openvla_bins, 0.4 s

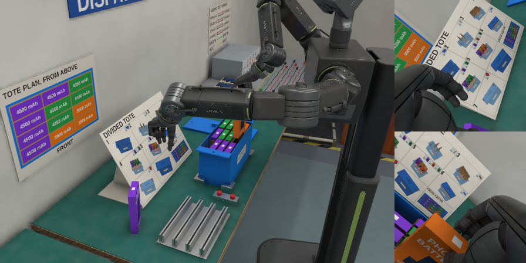R 164 -119 1359, -1 88 47, -92 -20 35, 16, tips 13 24 104, 20 53 105, 5 52 106, -9 34 49, -17 32 45. L -93 35 1078, -2 88 47, 52 41 -75, 36, tips 12 -15 104, 20 -64 105, 5 -63 105, -8 -34 55, -18 -33 50. Base. Camera 839, 2 -88 -47

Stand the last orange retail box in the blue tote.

126 145 140 129 121 127 5 128 128 128 128 128 128 128 128 128 128 128 128 128 128 128 128 128 128 128 128 128 115 128 128 128 128 128 128 128 128 128 128 128 128 128 128 128 128 128 128
